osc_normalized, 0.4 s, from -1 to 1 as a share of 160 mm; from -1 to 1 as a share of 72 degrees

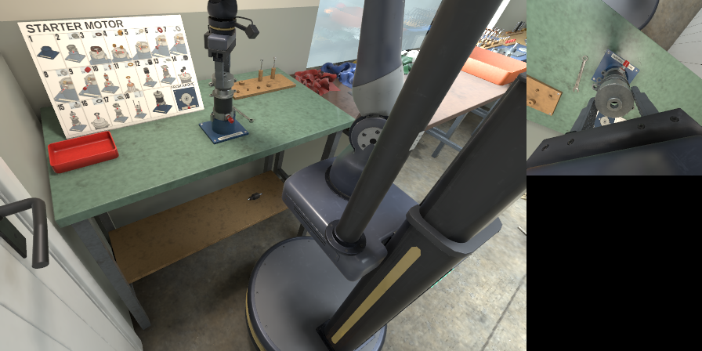R 448 211 1024, -1 0 -100, -77 63 0, 62. Base. Camera -227 519 1353, 59 -43 -69, -51 -85 9

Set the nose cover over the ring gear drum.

[0.000, 0.002, -0.021, 0.000, 0.000, 0.000, -0.01, 0.000, 0.000, 0.000]
